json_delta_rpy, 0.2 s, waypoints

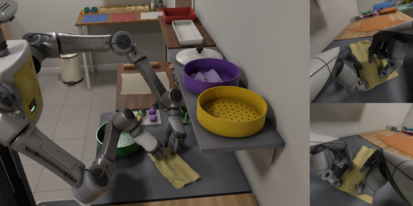R 616 -29 20, 39 23 -89, 53 -85 0, 24, tips 14 23 134, 16 79 136, 7 47 80, -11 43 72. L 656 0 17, -33 -16 -93, -44 90 0, 24, tips 14 -22 134, 17 -79 135, 6 -47 80, -11 -43 72. Base. Camera 524 -1027 919, 6 84 -54, 100 -9 -3

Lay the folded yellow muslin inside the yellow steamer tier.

{"right": {"position": {"x": -2.7, "y": -0.1, "z": -3.3}, "rotation": {"roll": -0.3, "pitch": 1.2, "yaw": -1.9}, "thumb": {"thumb_x": -0.1, "thumb_y": 0.2, "thumb_z": 0.0}, "index": {"index_x": -0.2, "index_y": 0.1, "index_z": -0.1}, "middle": {"middle_x": 0.0, "middle_y": 0.1, "middle_z": 0.2}, "ring": {"ring_x": 0.0, "ring_y": 0.0, "ring_z": 0.1}}, "left": {"position": {"x": -0.1, "y": -0.1, "z": -4.2}, "rotation": {"roll": 0.1, "pitch": -0.1, "yaw": 0.0}, "grip": 0.23, "thumb": {"thumb_x": 0.2, "thumb_y": -0.3, "thumb_z": 0.0}, "index": {"index_x": -0.2, "index_y": 0.4, "index_z": 0.0}, "middle": {"middle_x": -0.1, "middle_y": 0.0, "middle_z": 0.1}, "ring": {"ring_x": 0.0, "ring_y": 0.0, "ring_z": 0.1}}, "base": {"forward": -0.2, "left": 0.0, "turn_left": 0.0}}
